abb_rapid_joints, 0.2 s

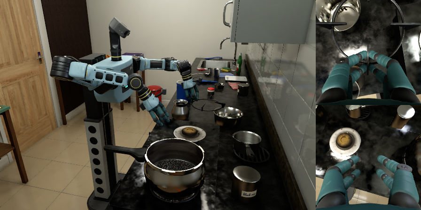R joints 32 124 -30 132 -70 42 -80, 426 -357 251, 54 14 -83, 25 -97 0, 40, tips 18 -28 131, 19 28 131, -19 28 131, -19 -28 131. L joints 81 36 -74 106 68 -90 145, 520 90 188, 35 -7 -93, -21 -98 0, 0, tips 19 6 130, 19 -9 131, -19 -9 131, -19 6 130. Torso joints 717. Base. Camera 650 -1324 735, -23 89 -38, 97 25 -1
T_ROB_R: MoveAbsJ [31.5,123.8,-30.0,132.3,-70.3,42.0,-79.9], vmax, fine, tool0;
T_ROB_R: g_MoveTo 39.7;
T_ROB_R: Set_thumb [18.4,-27.9,131.2];
T_ROB_R: Set_index [18.6,28.0,131.0];
T_ROB_R: Set_middle [-18.6,27.7,130.8];
T_ROB_R: Set_ring [-18.6,-27.8,130.7];
T_ROB_L: MoveAbsJ [80.9,35.9,-74.4,106.3,68.0,-90.1,144.9], vmax, fine, tool0;
T_ROB_L: g_MoveTo 0.0;
T_ROB_L: Set_thumb [18.7,6.4,130.4];
T_ROB_L: Set_index [18.6,-8.6,130.5];
T_ROB_L: Set_middle [-18.6,-8.6,130.5];
T_ROB_L: Set_ring [-18.6,6.4,130.5];
Set_torso [716.7];
Set_base [0.0,0.0,0.0];

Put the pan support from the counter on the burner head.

T_ROB_R: MoveAbsJ [31.8,123.8,-29.9,132.2,-69.9,42.3,-80.1], vmax, fine, tool0;
T_ROB_R: g_MoveTo 39.8;
T_ROB_R: Set_thumb [18.4,-27.9,130.3];
T_ROB_R: Set_index [18.6,28.4,130.9];
T_ROB_R: Set_middle [-18.6,27.8,130.7];
T_ROB_R: Set_ring [-18.6,-28.6,130.6];
T_ROB_L: MoveAbsJ [82.3,27.1,-76.0,104.1,68.8,-88.5,140.5], vmax, fine, tool0;
T_ROB_L: Set_thumb [18.7,-22.6,111.3];
T_ROB_L: Set_index [18.6,32.4,93.6];
T_ROB_L: Set_middle [-18.6,32.3,94.6];
T_ROB_L: Set_ring [-18.6,-33.2,95.8];
Set_torso [714.9];
Set_base [0.1,-0.1,0.0];
